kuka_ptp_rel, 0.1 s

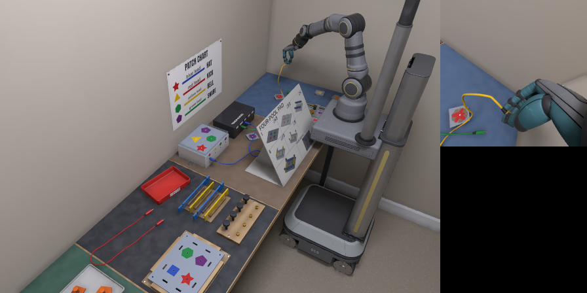R joints 12 14 -20 107 23 29 -32, 477 -207 220, -8 -1 -100, 96 -28 -7, 5, tips 13 29 104, 20 46 106, 4 47 105. Torso joints 578. Base. Camera -152 1495 1093, 41 -65 -64, -85 -53 -1

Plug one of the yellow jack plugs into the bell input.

PTP_REL {A1 1.32, A2 0.07, A3 2.43, A4 0.26, A5 2.83, A6 2.86, A7 -6.79}
GRIP(0.0)
